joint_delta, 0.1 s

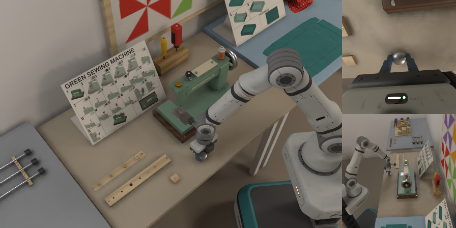R joints 12 34 118 0 28 43, 513 -94 803, -1 0 -100, -82 -58 0, 39. Torso joints 458. Base. Camera 722 653 2079, -6 -61 -79, -100 10 0

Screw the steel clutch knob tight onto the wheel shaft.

R520472519549493437462 B500500500
